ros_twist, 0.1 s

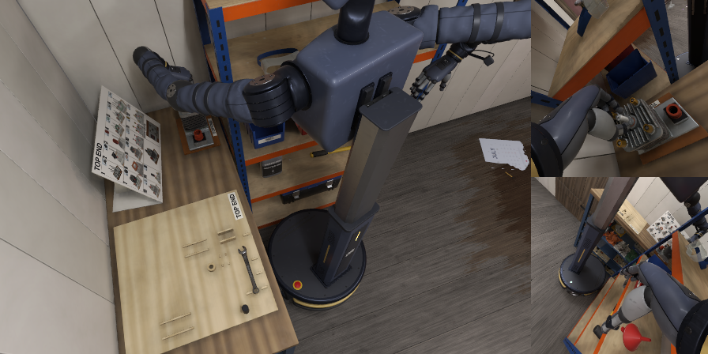R 17 -467 242, 0 0 -100, 13 99 0, 96, tips 15 -12 123, 21 106 124, 4 106 125, -13 107 122, -28 104 102. L 616 249 207, 1 -1 -100, 31 95 0, 10, tips 15 -29 125, 15 -65 126, 7 -43 71, -10 -41 63, -21 -40 57. Base. Camera -417 558 1135, 47 -30 -83, -58 -81 -4

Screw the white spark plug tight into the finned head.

right_twist: {linear: {x: 0.000, y: 0.000, z: 0.000}, angular: {x: 0.00, y: 0.00, z: 0.00}}
right_gripper: {position: 0.096}
right_thumb: {thumb_x: 0.000, thumb_y: 0.000, thumb_z: 0.000}
right_index: {index_x: 0.000, index_y: 0.000, index_z: 0.000}
right_middle: {middle_x: 0.000, middle_y: 0.000, middle_z: 0.000}
right_ring: {ring_x: 0.000, ring_y: 0.000, ring_z: 0.000}
right_little: {little_x: 0.000, little_y: 0.000, little_z: 0.000}
left_twist: {linear: {x: -0.006, y: 0.011, z: -0.002}, angular: {x: 0.02, y: 0.01, z: 1.74}}
left_gripper: {position: 0.010}
left_thumb: {thumb_x: 0.000, thumb_y: 0.000, thumb_z: 0.000}
left_index: {index_x: 0.000, index_y: 0.000, index_z: 0.000}
left_middle: {middle_x: 0.000, middle_y: 0.000, middle_z: 0.000}
left_ring: {ring_x: 0.000, ring_y: 0.001, ring_z: 0.011}
left_little: {little_x: 0.000, little_y: 0.000, little_z: 0.000}
cmd_vel: {linear: {x: 0.000, y: 0.000}, angular: {z: 0.00}}
